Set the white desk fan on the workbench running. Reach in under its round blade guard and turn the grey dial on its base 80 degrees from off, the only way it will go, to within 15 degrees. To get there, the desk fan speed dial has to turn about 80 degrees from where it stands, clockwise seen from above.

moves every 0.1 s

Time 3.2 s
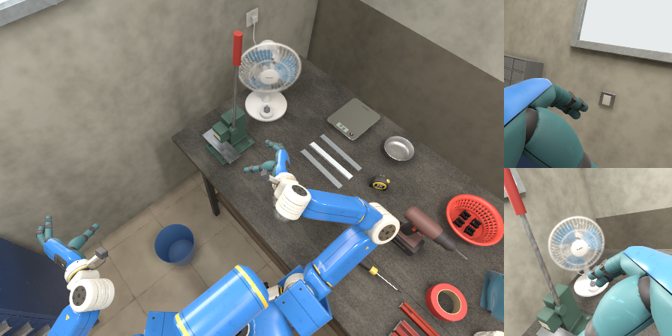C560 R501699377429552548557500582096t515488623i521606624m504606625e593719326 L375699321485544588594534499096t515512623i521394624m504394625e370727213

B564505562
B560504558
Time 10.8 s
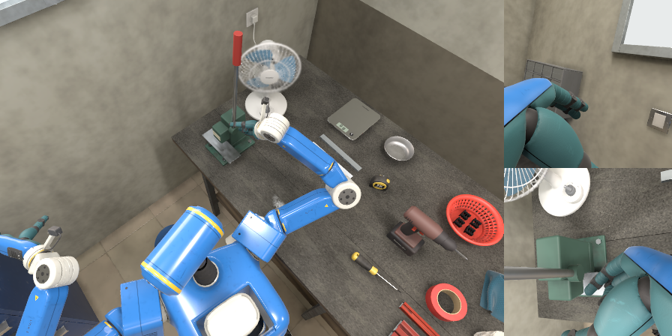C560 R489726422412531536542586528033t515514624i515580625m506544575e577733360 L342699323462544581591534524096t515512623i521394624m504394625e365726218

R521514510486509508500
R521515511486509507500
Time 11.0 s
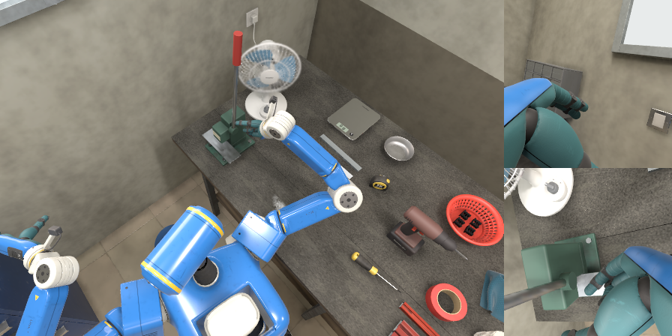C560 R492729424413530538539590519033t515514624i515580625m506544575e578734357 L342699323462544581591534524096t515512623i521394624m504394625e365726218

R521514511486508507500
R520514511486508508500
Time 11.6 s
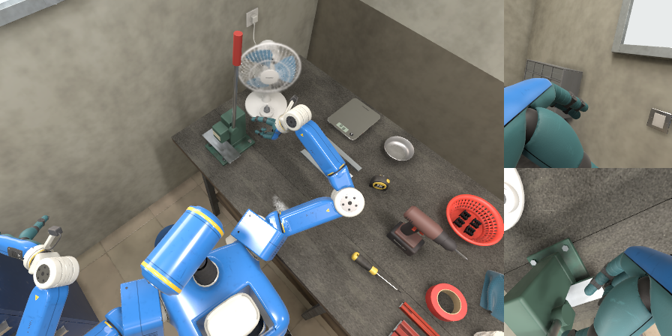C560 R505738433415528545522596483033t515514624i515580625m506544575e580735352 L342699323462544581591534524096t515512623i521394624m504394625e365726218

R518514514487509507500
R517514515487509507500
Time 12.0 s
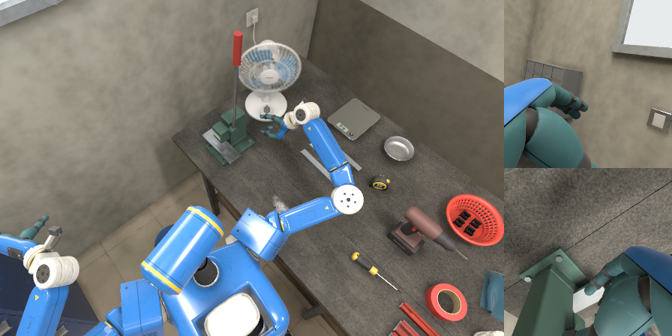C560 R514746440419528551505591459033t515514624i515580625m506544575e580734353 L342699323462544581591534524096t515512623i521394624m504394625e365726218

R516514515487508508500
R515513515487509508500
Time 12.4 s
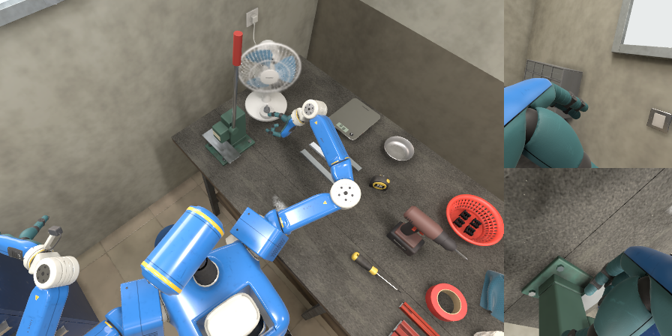C560 R519752447422529555490582443033t515514624i515580625m506544575e578734357 L342699323462544581591534524096t515512623i521394624m504394625e365726218

R512513516487509508500
R511513517487509508500
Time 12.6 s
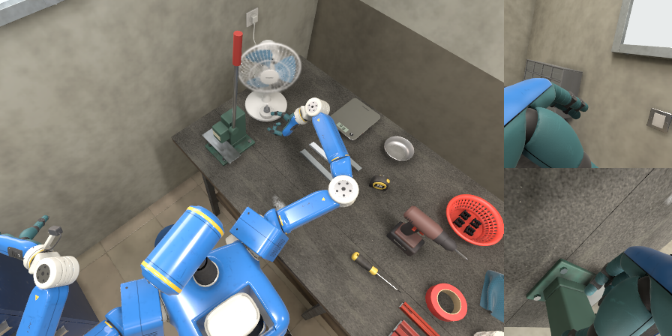C560 R522755451424530558481575436033t515514624i515580625m506544575e577734360 L342699323462544581591534524096t515512623i521394624m504394625e365726218

R511513517487509508500
R510513517486509508500
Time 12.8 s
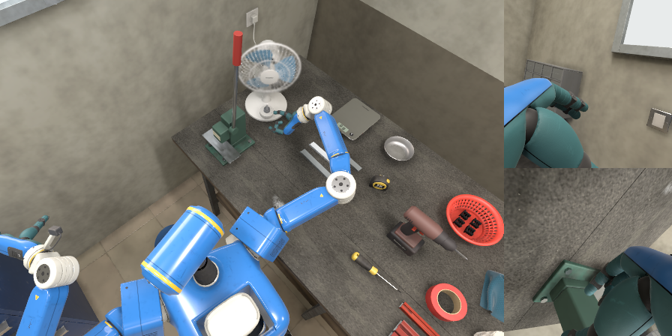C560 R525759456426531560470564429033t515514624i515580625m506544575e576734363 L342699323462544581591534524096t515512623i521394624m504394625e365726218

R509513517487509508500
R507512518487509508500
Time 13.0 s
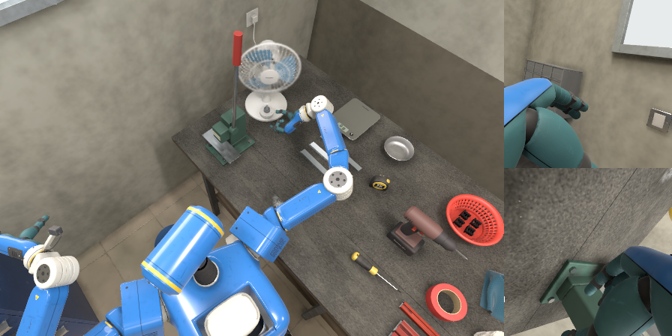C560 R527762460428533562461555426033t515514624i515580625m506544575e575734367 L342699323462544581591534524096t515512623i521394624m504394625e365726218

R507512518487509508500
R506512518487509508500
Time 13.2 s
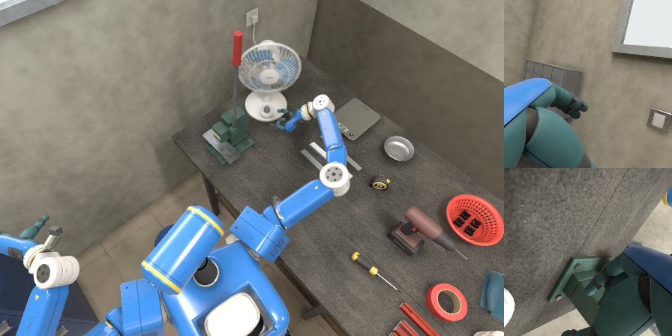C560 R529765464430535563453544423033t515514624i515580625m506544575e573734371 L342699323462544581591534524096t515512623i521394624m504394625e365726218

R505512518487509508500
R504512518487509508500
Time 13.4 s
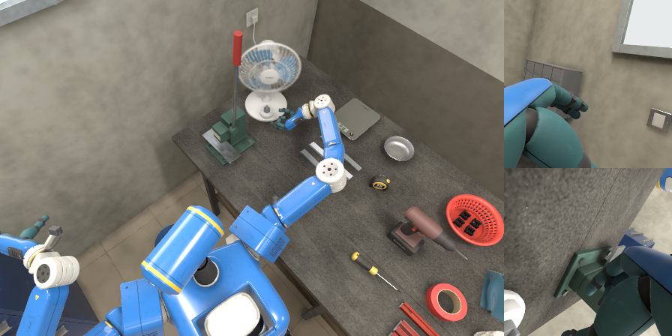C560 R530768468432537564446533423033t515514624i515580625m506544575e570735376 L342699323462544581591534524096t515512623i521394624m504394625e365726218

R503512519487510508500
R502512519487510508500
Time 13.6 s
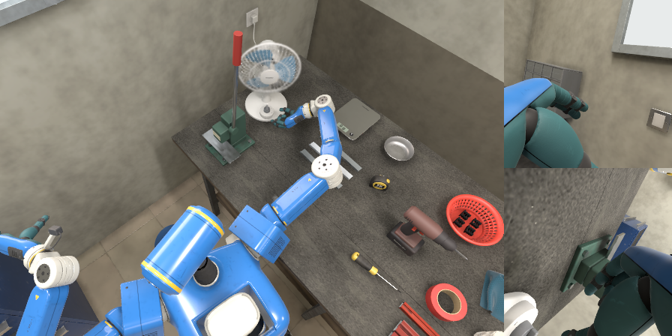C560 R531771473435540565438522424033t515514624i515580625m506544575e568737380 L342699323462544581591534524096t515512623i521394624m504394625e365726218

R501511519487509508500
R500509516489508508500
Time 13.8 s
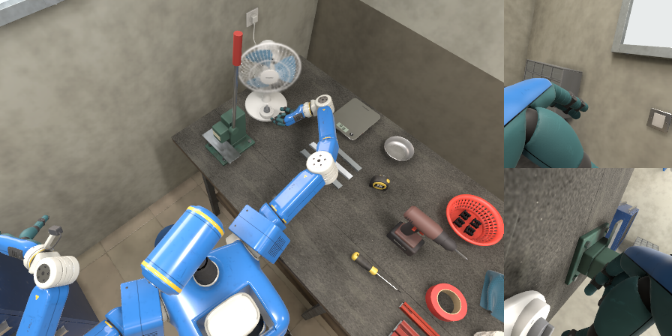C560 R531774477436542565433511427033t515514624i515580625m506544575e564739385 L342699323462544581591534524096t515512623i521394624m504394625e365726218

R499507513491507506500
R499504508494505504500
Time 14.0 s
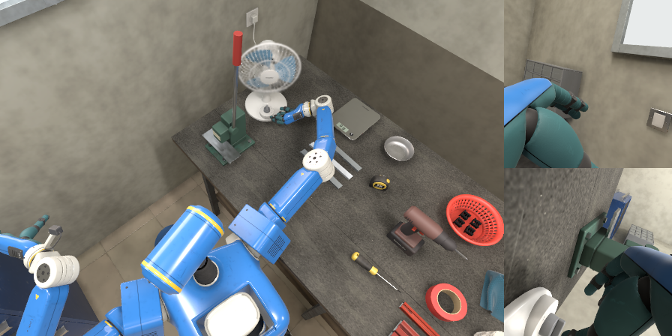C560 R531776480437543565430505429033t515514624i515580625m506544575e562741389 L342699323462544581591534524096t515512623i521394624m504394625e365726218

R499502505496503503500
hold
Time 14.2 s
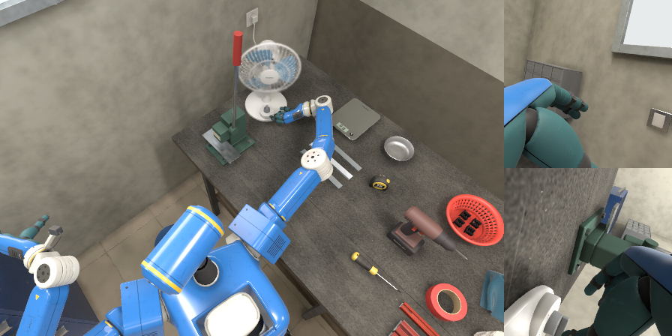C560 R531777481438544565428501431033t515514624i515580625m506544575e561742390 L342699323462544581591534524096t515512623i521394624m504394625e366726218

R499499500
hold
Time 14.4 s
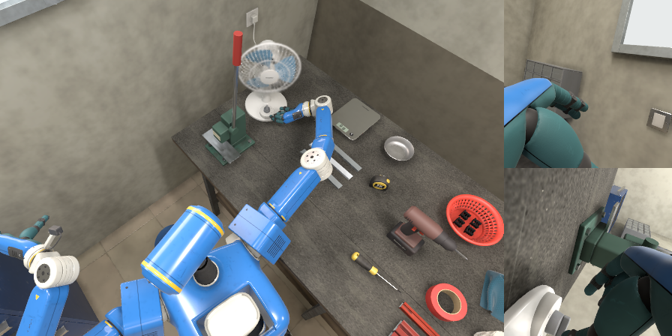C560 R531777481438544565428500431033t515514624i515580625m506544575e560742391 L342699323462544581591534524096t515512623i521394624m504394625e366726218

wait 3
R500497498
R500496497
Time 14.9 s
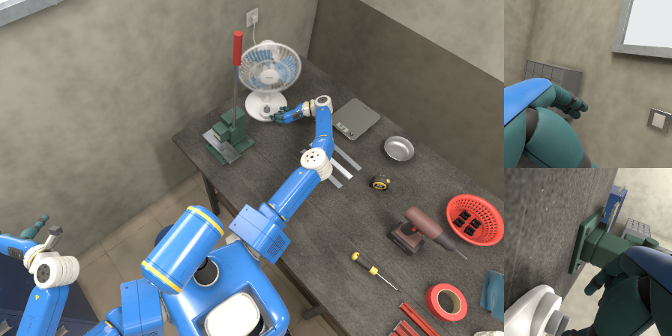C560 R531777481438544565428500431033t515514624i515580625m506544575e560742391 L342699323462544581591534524096t515512623i521394624m504394625e366726218

R500496497
hold
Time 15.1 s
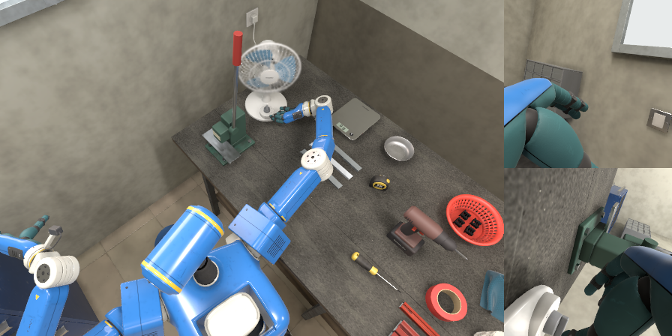C560 R531776481438544565428500431033t515514624i515580625m506544575e561742390 L342699323462544581591534524096t515512623i521394624m504394625e366726218

hold
R498499500
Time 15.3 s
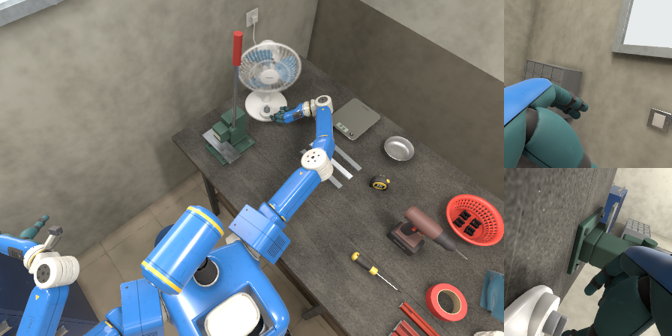C560 R531776481438544565428500431033t515514624i515580625m506544575e561742390 L342699323462544581591534524096t515512623i521394624m504394625e366726218

R493501505
R488503511
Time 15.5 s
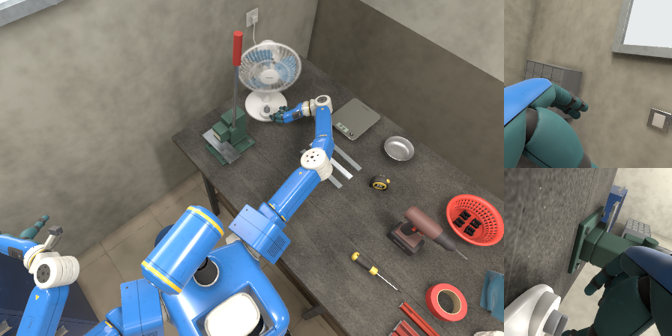C560 R530776481438544565428500431033t515514624i515580625m506544575e560742391 L342699323462544581591534524096t515512623i521394624m504394625e366726218

R484507514499501500500e484505516
R482509515t500506500i500495500
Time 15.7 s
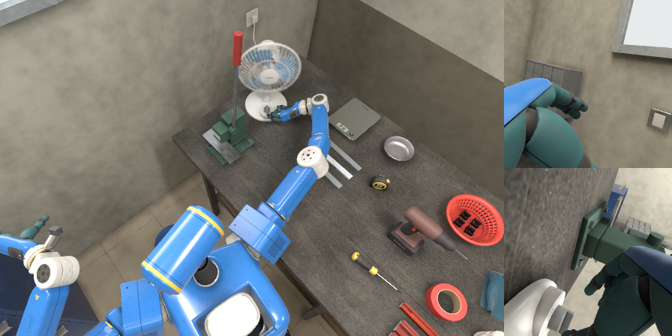C560 R526779485438544565428500431033t515514624i515580625m506544575e556744395 L342699323462544581591534524096t515512623i521394624m504394625e365727218

R484508514
R489508511i500495500
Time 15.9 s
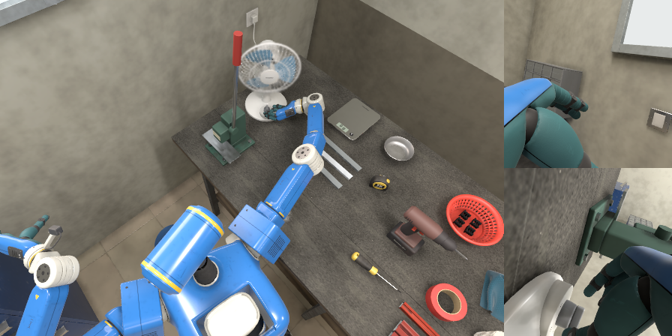C560 R523781489438544565427500431027t515518624i515577625m506544575e553746398 L342699323462544581591534524096t515512623i521394624m504394625e365727218

R492507507t500508499i501492499m500500499
R494504504t500499500i500499500
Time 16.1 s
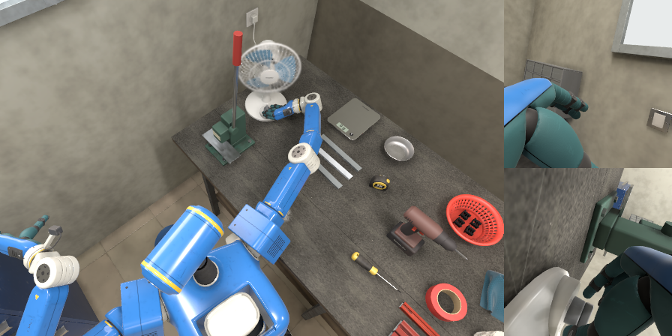C560 R521783491438544565427500431023t515521624i515574625m506543574e550748400 L342699323462544581591534524096t515512623i521394624m504394625e365727218

R497501501t500508499i501491499m500500498
Rt500498500i500502500m500500501
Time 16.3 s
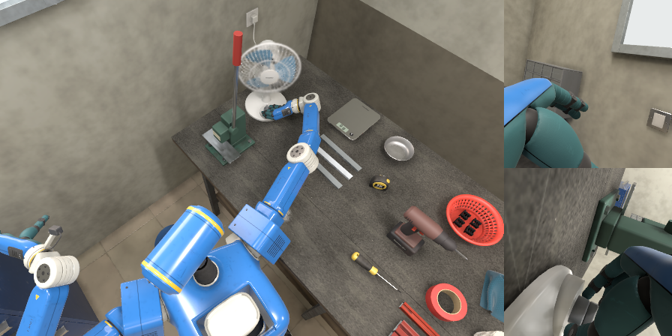C560 R520783492438544565427500431022t515521624i515572625m506543574e549748401 L342699323462544581591534524096t515512623i521394624m504394625e365727218

Rm500500501
Rt500497501i500491501
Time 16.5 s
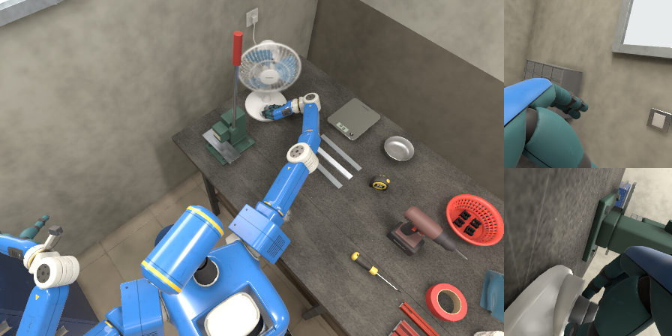C560 R520783492438544565427500431021t515522624i516572625m506543574e549748401 L342699323462544581591534524096t515512623i521394624m504394625e365727218

Rt500509499i500490499m500500499
Rt500504501i500497500m500501500
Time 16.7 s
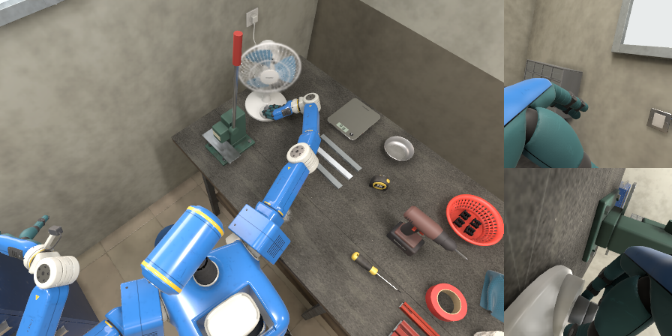C560 R520783492438544565427500431017t515523624i516566626m506543574e549748401 L342699323462544581591534524096t515512623i521394624m504394625e365727218

Rt500509500i500496499m500500501
Rt501515496i502480494m500500499
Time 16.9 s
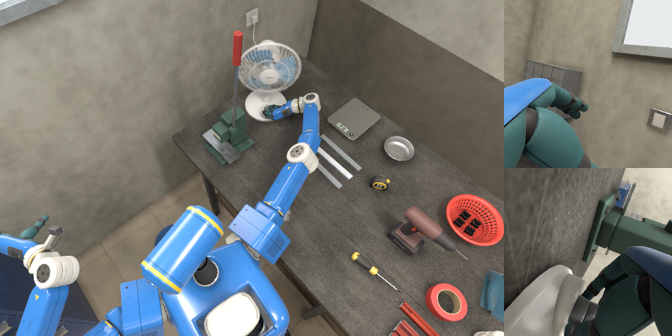C560 R520783492438544565427500431016t515524625i516567626m506544574e549748401 L342699323462544581591534524096t515512623i521394624m504394625e365727218

Rt503530489i506466485m500500497
Rt504538483i508459478m500500497
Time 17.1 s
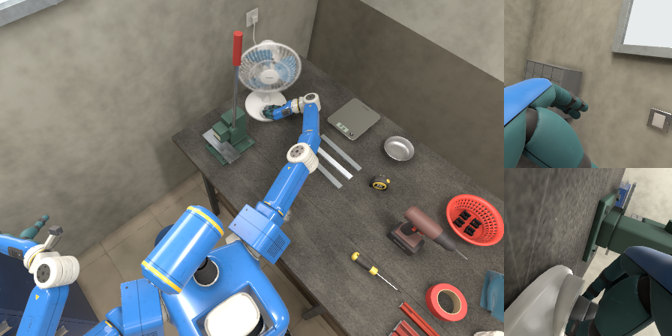C560 R520784492438544565427500431013t515525624i515565625m506544573e549748401 L342699323462544581591534524096t515512623i521394624m504394625e365727218

Rm500500497
Rt505539482i509460478m500500497
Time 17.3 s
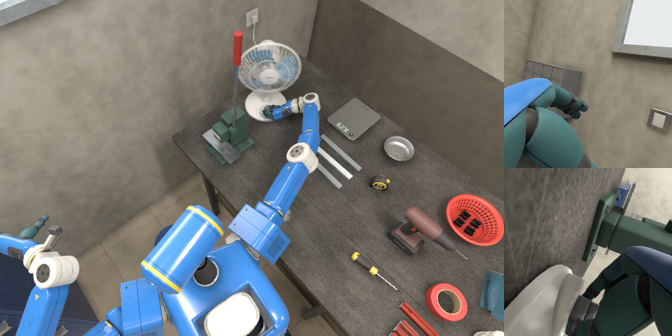C560 R520783492438544565427500431013t515526624i515564625m506544570e549748401 L342699323462544581591534524096t515512623i521394624m504394625e365727218

Ri508460478m500500497e502504500
Rm500500497
